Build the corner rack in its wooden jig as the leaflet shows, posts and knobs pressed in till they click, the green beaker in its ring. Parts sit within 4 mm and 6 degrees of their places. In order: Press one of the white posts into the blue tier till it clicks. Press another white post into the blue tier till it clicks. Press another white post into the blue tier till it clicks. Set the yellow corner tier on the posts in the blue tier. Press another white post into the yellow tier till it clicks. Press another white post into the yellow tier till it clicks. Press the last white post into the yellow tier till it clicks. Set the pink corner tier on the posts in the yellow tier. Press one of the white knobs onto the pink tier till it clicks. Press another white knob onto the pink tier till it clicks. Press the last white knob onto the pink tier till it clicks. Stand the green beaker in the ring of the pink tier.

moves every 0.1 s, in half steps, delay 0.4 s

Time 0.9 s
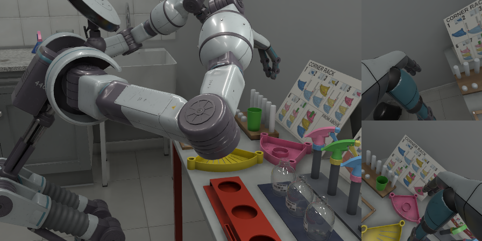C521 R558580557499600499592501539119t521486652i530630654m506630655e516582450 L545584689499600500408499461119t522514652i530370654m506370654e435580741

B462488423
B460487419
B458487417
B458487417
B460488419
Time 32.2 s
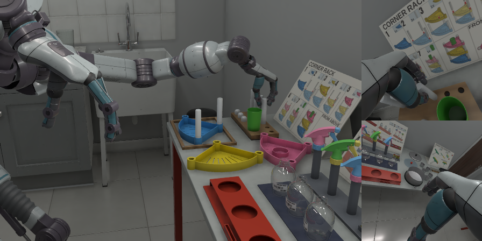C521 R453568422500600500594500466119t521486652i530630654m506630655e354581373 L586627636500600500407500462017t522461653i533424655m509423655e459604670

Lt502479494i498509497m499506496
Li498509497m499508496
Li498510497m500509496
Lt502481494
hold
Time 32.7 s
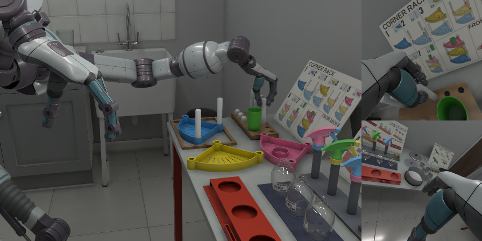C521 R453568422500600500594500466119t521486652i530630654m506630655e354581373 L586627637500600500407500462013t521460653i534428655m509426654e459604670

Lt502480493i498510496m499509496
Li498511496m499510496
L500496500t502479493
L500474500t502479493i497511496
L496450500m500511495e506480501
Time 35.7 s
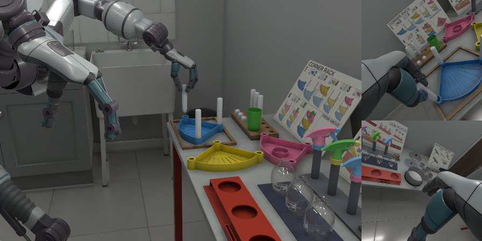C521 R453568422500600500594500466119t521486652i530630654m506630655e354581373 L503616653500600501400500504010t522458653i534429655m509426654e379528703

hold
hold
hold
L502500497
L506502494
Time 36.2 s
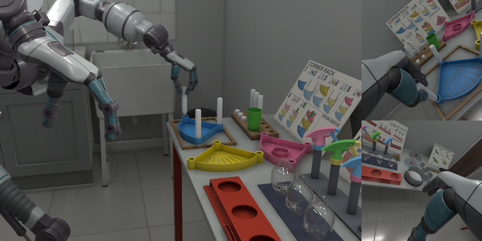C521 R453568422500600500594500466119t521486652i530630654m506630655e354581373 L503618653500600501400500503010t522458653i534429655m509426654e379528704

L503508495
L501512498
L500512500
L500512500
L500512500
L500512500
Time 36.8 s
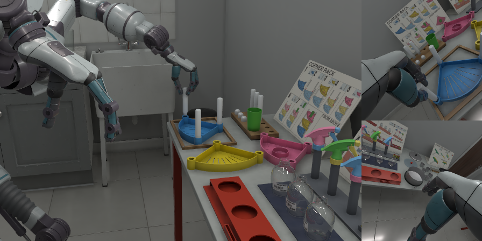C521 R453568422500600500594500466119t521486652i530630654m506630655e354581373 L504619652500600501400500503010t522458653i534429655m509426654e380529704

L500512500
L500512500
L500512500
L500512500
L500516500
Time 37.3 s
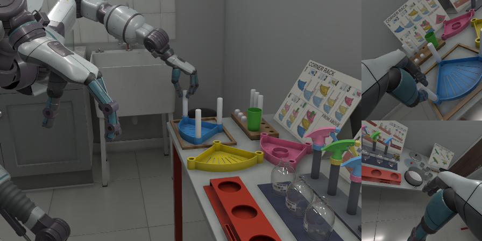C521 R453568422500600500594500466119t521486652i530630654m506630655e354581373 L504622652500600501400500503010t522458653i534429655m509426654e382530704

L500520500
L502502501500500500500
hold
hold
hold
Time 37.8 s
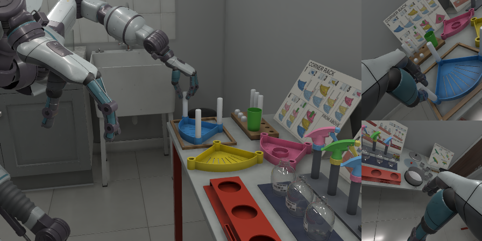C521 R452568422500600500594500466119t521486652i530630654m506630655e354581373 L504624652500600501400500503009t522458653i534429655m508427654e382530704

hold
hold
Lt502477491m500511495
L497502501t501489497i499506498m500506498
Lt500500501i500499500m499500500
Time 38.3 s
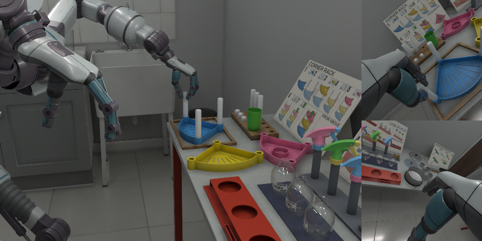C521 R453568422500600500594500466119t521486652i530630654m506630655e354581373 L504624652500600501400500504010t522458653i534429655m508426654e382530704

Lt500501500m500499500
L500502500499500502500
Lt500501499i500500499m500499499
Li500499500m500499500
Lt500505500i500494500m500495500
Lt500508500i500489500m500491500
Lt500506500i499490499m501492500
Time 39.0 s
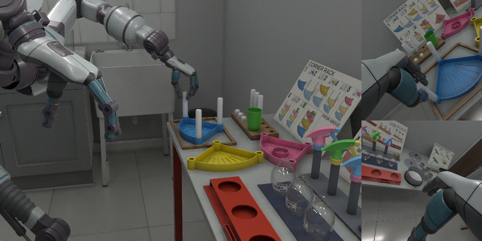C521 R453568422500600500594500466119t521486652i530630654m506630655e354581373 L504624652500600500400500503014t522460653i534427655m509425654e382530704

Lt500502500i499495500m501497500
Li499500500m500501500
hold
Li500501500
hold
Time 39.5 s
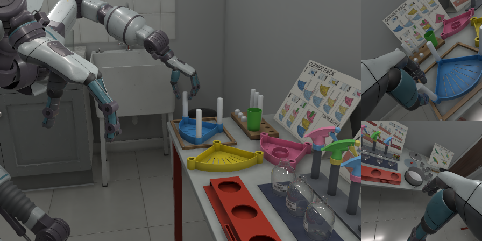C521 R453568422500600500594500466119t521486652i530630654m506630655e354581373 L504624652500600500400500503030t521467653i534417654m509416654e382530704

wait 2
Le504482493
Le508466486
Le510458483
Le511458481
Le513456480
Le510464483
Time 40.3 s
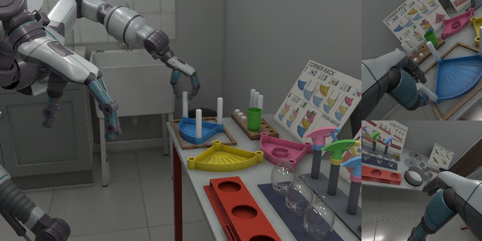C521 R453568422500600500594500466119t521486652i530630654m506630655e354581373 L504624652500600500400500503028t521466653i533417654m509417654e383527703

hold
hold
hold
L500474500t500503500i500497500m500497500
L501450498t500506500i500494500m500494500
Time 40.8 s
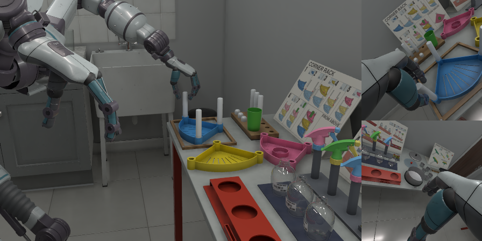C521 R453568422500600500594500466119t521486652i530630654m506630655e354581373 L504624652500600500400500503028t521466653i533417654m509417654e385518699

L505436489500494500500
L509442477500488500500
L515464464500478500500
L518488455500468500500
L522500448500462500500
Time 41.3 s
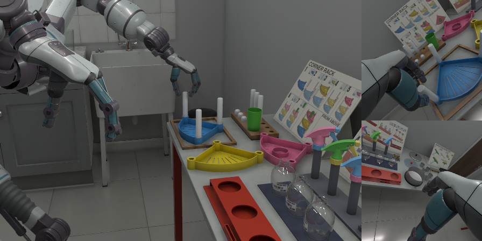C521 R453568422500600500594500466119t521486652i530630654m506630655e354581373 L504617652500600500400500503036t521470653i533413654m509413654e383514697

L524502445500462500500
L524502442500462500500
L522502441502462501500e591548501
L523500444502462501500e595552497
L524502445500464500500e596578500
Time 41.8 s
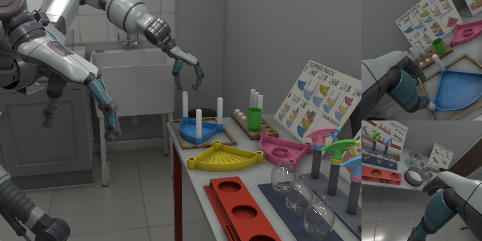C521 R453568422500600500594500466119t521486652i530630654m506630655e354581373 L508611642500600500402500478040t521472653i533412654m509412654e394518697

L519502453500470500500e584580500
L515504464500474500500e570548489
L512498472500478500500e557494472
L512500470502478501500e552438452
L515498460502474501500e560404429
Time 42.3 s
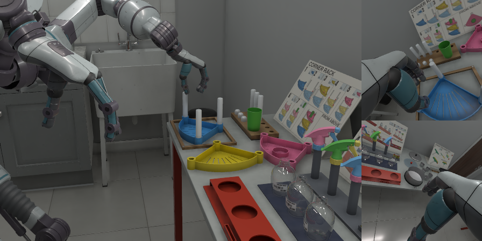C521 R453568422500600500594500466119t521486652i530630654m506630655e355581373 L513611629500600500414500450040t521472653i533412654m509412654e412530698

L519500450500470500500e569410418
L522500445499466502500e572424413
L524500445499464502500
L524498445500462500500
L523498444500462500500
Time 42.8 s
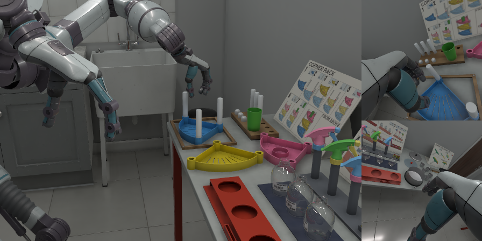C521 R453568422500600500594500466119t521486652i530630654m506630655e355581373 L517611620500600501427500431040t521472653i533412654m509412654e428525688

L523498444498462499500
L524500445500462500500
L523500446500462500500
L523500446500462500500e555502428
L522506448500462500500e557524446
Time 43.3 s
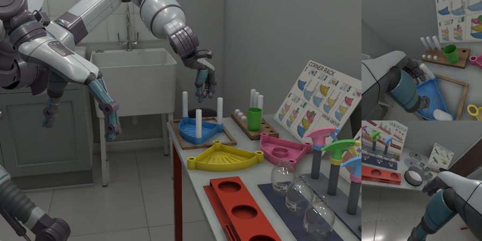C521 R453568422500600500594500466119t521486652i530630654m506630655e355581373 L523611606499600500453500412040t521472653i533412654m509412654e447509665

L520516451499462502500e557538453
L518530455499462502500e553536448
L519542458499462502500
L514562466500470500500
L509582477500480500500e542550469
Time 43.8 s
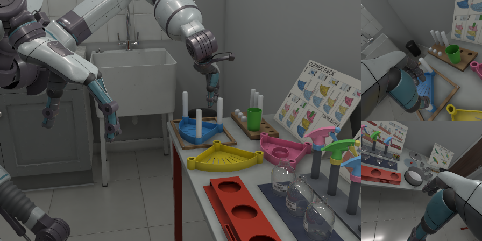C521 R453568422500600500594500466119t521486652i530630654m506630655e354581373 L528611591500600500486500401040t521472653i533412654m509412654e461508645

L504592490e539572498
L501590498e530564504
L499572502498500499500e519542500
L498552499
L498528499
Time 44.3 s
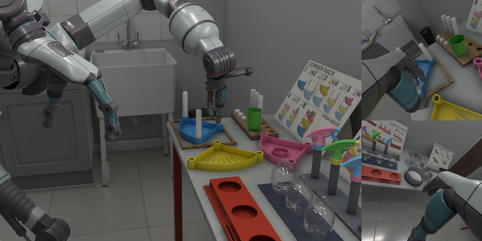C521 R453568422500600500594500466119t521486652i530630654m506630655e354581373 L532627581499600500515501401040t521472653i533412654m509412654e476522632

hold
hold
hold
L503518502t500498500i500502500m500502500e506524509
L505534503499500497500t500497500i500501500m500501500e510544518
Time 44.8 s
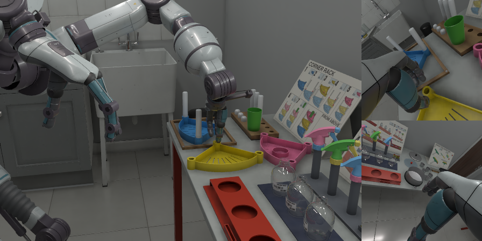C521 R453568422500600500594500466119t521486652i530630654m506630655e355581373 L532641581499600500515500401040t521472653i533412654m509412654e479528631

L504544505t501488498i500505499m500505499e512544512
L502538504t500499500i500502500m501501500
L499522502t500495499i500503499m500503499
L498506499500500500500t501489498i499506499m500505499
Lt500503501i500499501m500499501
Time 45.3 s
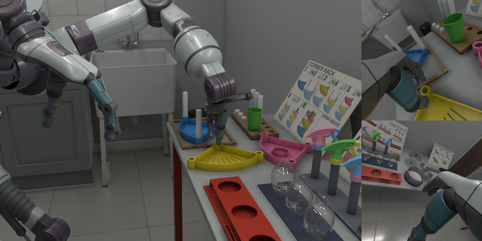C521 R453568422500600500594500466119t521486652i530630654m506630655e354581373 L533645582500600500515500401037t522470653i533413654m509413654e481534633

L500500500t499507501m500498501
Lt499501500i500499500m500500501
Lt501483496i499508498m500508498
Lt503470491i499514496m499514495
Lt500505502i501500501m500499501
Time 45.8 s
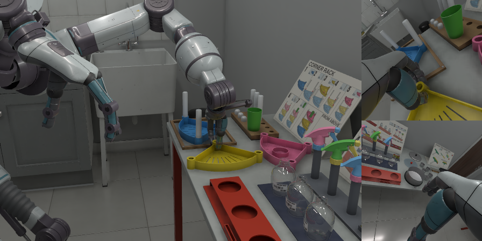C521 R453568422500600500594500466119t521486652i530630654m506630655e354581373 L533649582500600500515500401024t522461652i533418654m509417653e482536633

Lt500497500i500502500m500504499
Lt501485495i499508498m500509497
Lt503472489i498513496m499514494
hold
Lt502473490i498514496m500515495
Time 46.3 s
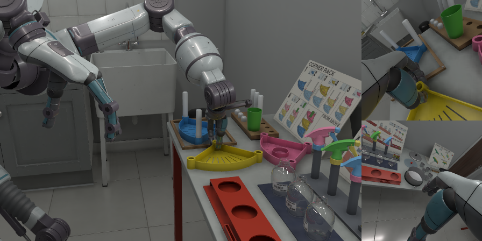C521 R453568422500600500594500466119t521486652i530630654m506630655e355581373 L533649582500600500515500401021t522460652i533419654m509418654e482536633

Lt502476492i499512497m500514496
Lt501483495i499509498m500510497
hold
L500496500
L500476500
L500448500
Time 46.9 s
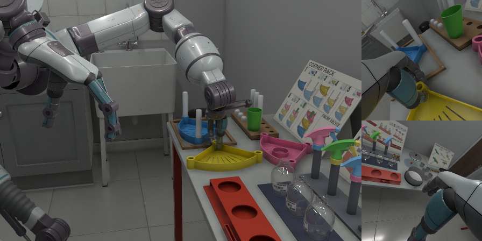C521 R453568422500600500594500466119t521486652i530630654m506630655e355581373 L533649582500600500515500401019t522459652i533420654m509420654e482536633

L500418500t501479493m500510496
L499400502t501480494i499507498m500509497
L500396504500504500500t501477492i499509497m500511496e472460527
L501402510500510500500t502474490i498510496m499512495
L501422517499522502500t503471489i498512496m499514495
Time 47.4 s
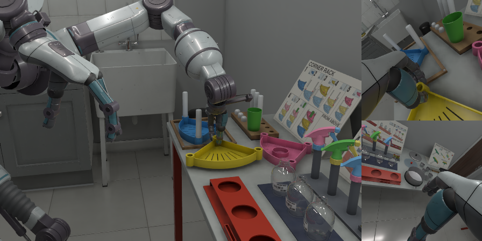C521 R453568422500600500594500466119t521486652i530630654m506630655e355581373 L533640582500600500516500401019t522460652i533421654m509420654e479531635

L503440523499532502500
L502454527500538500500t503472489
L504458528501540498500
L504462533500540500500
L503464537500540500500
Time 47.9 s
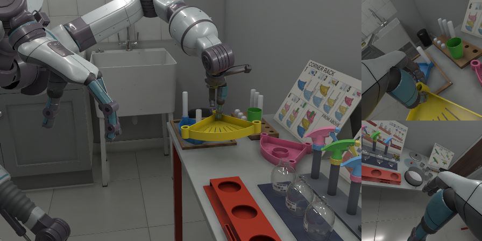C521 R453568422500600500594500466119t521486652i530630654m506630655e354581373 L533619585500600500505500400019t521460652i533422653m509420654e473523641

L504472540498538499500
L504478540498538499500
L504484540500540500500
L504488540500540500500e456530569
L504492543498540499500
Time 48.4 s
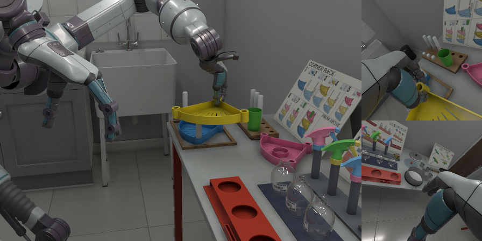C521 R453568422500600500594500466119t521486652i530630654m506630655e354581373 L534609593500600500470500405018t521459652i533421653m509419654e463520654

L507494546498538499500
L508494549498538499500
L506496548498540499500
L506496548498540499500
L505494550500538500500
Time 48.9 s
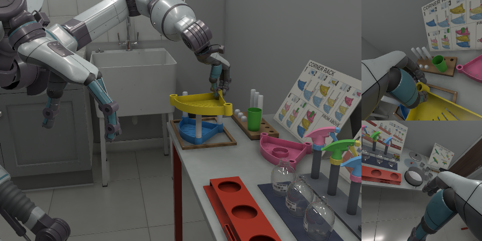C521 R453568422500600500594500466119t521486652i530630654m506630655e354581373 L536605605500600500436500423018t521459652i533421654m509419654e450527674

L505494550500538500500
L506494548498540499500
L508496549498540499500
L506496548500538500500
L506498541500532500500
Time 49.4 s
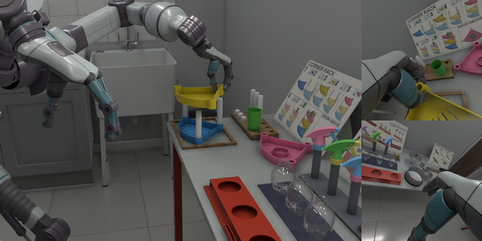C521 R453568422500600500594500466119t521486652i530630654m506630655e354581373 L537604617500600500413500450018t521459652i533421654m509419654e436543690

L505504531500526500500
L501516517
L500526507500506500500
L500524500
L500516500
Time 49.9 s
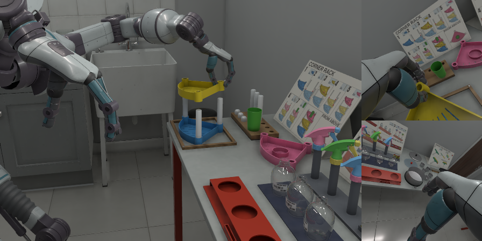C521 R453568422500600500594500466119t521486652i530630654m506630655e354581373 L539604628500600500403500477018t521459652i533421654m509419654e427559699

L500508500
L500508500499498502500
hold
Lt504472489m500515494
hold
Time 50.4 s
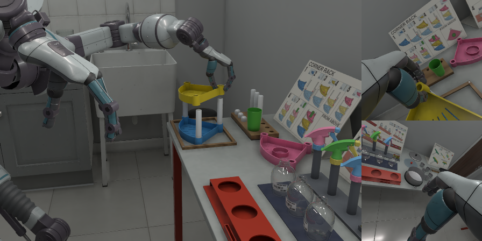C521 R453568422500600500594500466119t521486652i530630654m506630655e354581373 L539609629501600500402501482018t521459652i533421654m509419654e425565700

hold
L500500500
L500500500501498503500
L501500498502496504500
L499500497502496504500
L499500497502496504500
L500500500502496504500
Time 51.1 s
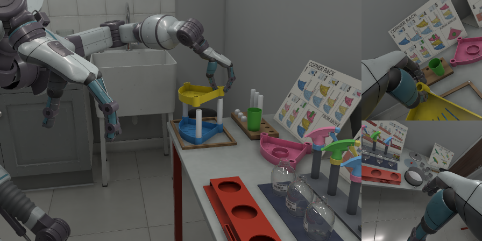C521 R453568422500600500594500466119t521486652i530630654m506630655e355581373 L539610629500600500402500481018t522459652i533422654m510419654e425564700

L500498500502496504500
L501500498502496504500
L499500497502496504500
L499500497502496504500
L501500498501496503500
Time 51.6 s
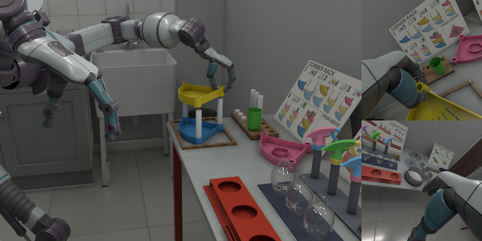C521 R453568422500600500594500466119t521486652i530630654m506630655e355581373 L539610629497600502403498477018t522459652i533421654m510419654e427561699

L500506500
L500510500
L500512500
L500510500
L498512499
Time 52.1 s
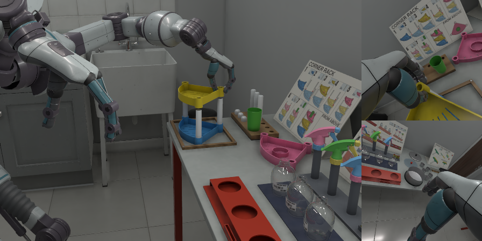C521 R453568422500600500594500466119t521486652i530630654m506630655e355581373 L539610628495600503404496474018t522459652i533421654m510419654e429556697

L498512499
L500512500
L500510500
L500510500
L500512500t505472489i498511497
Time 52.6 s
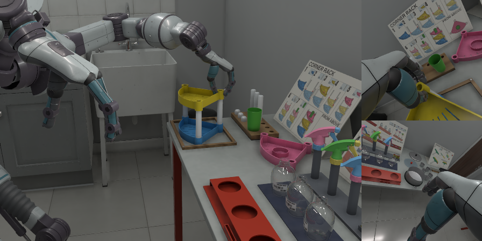C521 R453568422500600500594500466119t521486652i530630654m506630655e355581373 L539614628495600503404496474018t522459652i533421654m510419654e429557697

L500512500
L500500500
hold
hold
hold
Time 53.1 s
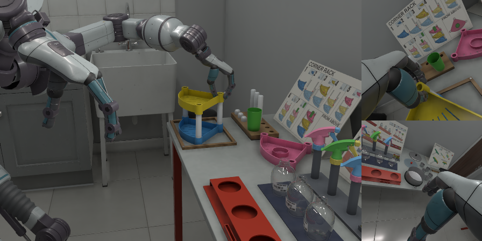C521 R453568422500600500594500466119t521486652i530630654m506630655e355581373 L539616628495600503404496474018t522459652i533421654m510419654e429557697

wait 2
Lt504473490i498510497m499514495
L500500500500500500500t502487496i499505499m499507498
Lt500501500i501500500m500501500
Li500499500m500499500
hold
Lt500500499i499499500m500499500
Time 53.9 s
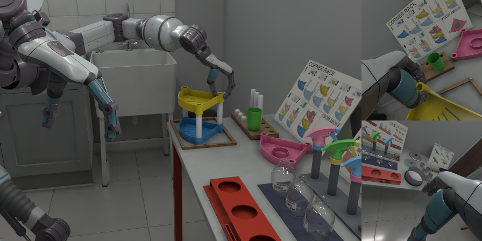C521 R453568422500600500594500466119t521486652i530630654m506630655e355581373 L539616628495600503404496474018t522459652i533421654m510419654e429558697

Lt500501500i500498500m500498500
Lt500505500i500494500m500494500
Lt500510500i500491500m500492499
Lt500508501i500494501m500495500
Li500498500m500499500
Li500501500m500502500
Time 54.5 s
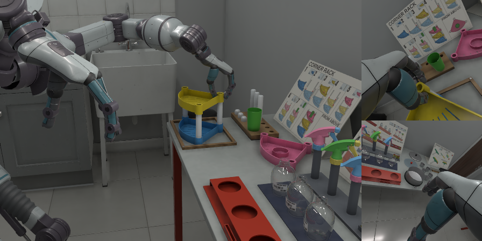C521 R453568422500600500594500466119t521486652i530630654m506630655e355581373 L539616628495600503404496474026t522463652i533417654m509416654e429558697

Lt499500500m500502500
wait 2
L500476500t500498500i500501500m500501500
L503454502500502500500t500496500i500504500m500504500
L518444509500508500500
L536456517500516500500i500501500m500501500
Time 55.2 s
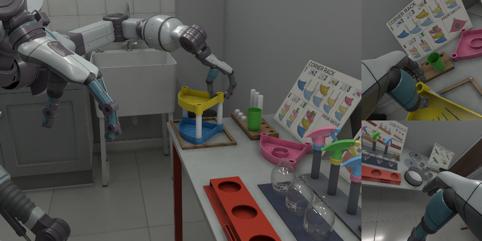C521 R453568422500600500594500466119t521486652i530630654m506630655e355581373 L539616628495600503404496474038t521471653i533412654m509412654e429558697

L559474529498526499500t501488497i500504499m499505498
L578492538497532498500t500499500i500499500m500501500
L583506541497536498500t500494499i500503500m500503500
L582512538498538496500t499506502i500499501m500498502
L580518537498538496500t500504501m500499501
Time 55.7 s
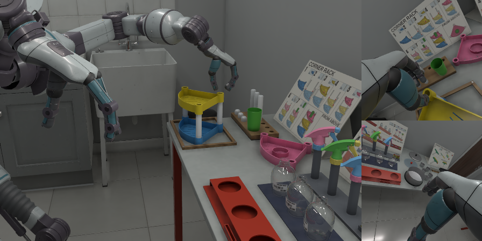C521 R453568422500600500594500466119t521486652i530630654m506630655e354581373 L544606631495600503402496482031t521467653i533416654m509416654e430554696

L580522537498536496500
L579524539496536495500t500502500
L578524538496536495500
L570522536498532496500
L556522527498528496500
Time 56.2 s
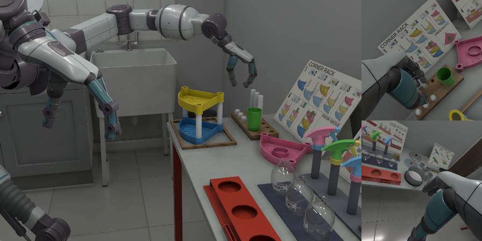C521 R453568422500600500594500466119t521486652i530630654m506630655e355581373 L565608640497600502401496514029t521466653i533417655m509417655e438546690

L539524517499518497500
L523528509
L510518504
hold
hold
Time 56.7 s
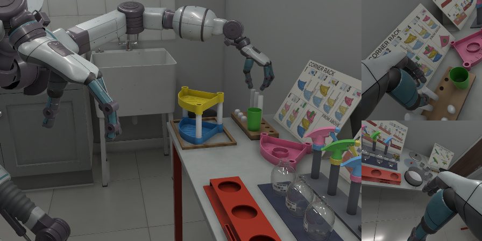C521 R453568422500600500594500466119t521486652i530630654m506630655e355581373 L581613647499600500409499540030t521467653i533417655m509417655e449546682

hold
L501516498499500497500t500499500i500501500m500501500
L501530494
L500540496
L500536496
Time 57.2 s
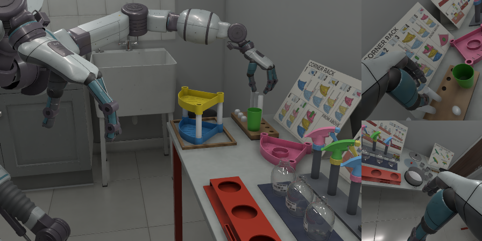C521 R453568422500600500594500466119t521486652i530630654m506630655e355581373 L584617648499600500410499543030t521467653i533417655m509417655e452547680

L500534500
L500528500
L500518500
hold
hold
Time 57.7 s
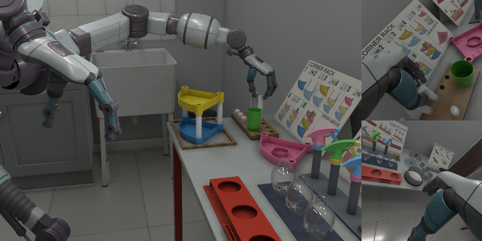C521 R453568422500600500594500466119t521486652i530630654m506630655e355581373 L584623647500600500410500543028t521466653i533417655m509418655e452549680

Lt500498500i500502500m500502500
Lt500495500i500505500m500506500
Lt500495500i500505500
Lt500495500i500506500m500506500
Lt500495500i500506500m500506500
Lt500495500i500506500m500506500
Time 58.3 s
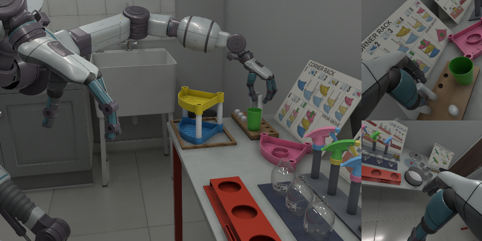C521 R453568422500600500594500466119t521486652i530630654m506630655e355581373 L584627647501600500410501543027t521466653i533418655m509418655e453551680

Lt500501500i500506500m500500499
Lt500490497i499504498m500505497
Lt502480493i499507496m499509495
Lt502478493i499507497
Lt502481494
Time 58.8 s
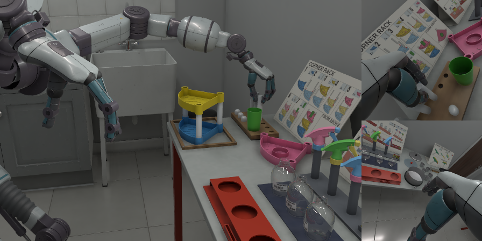C521 R453568422500600500594500466119t521486652i530630654m506630655e355581373 L584627647501600500410501543014t522461654i534426655m509426656e453550680

Li498509497
Lt501483495
Lm500508497
hold
L500496500
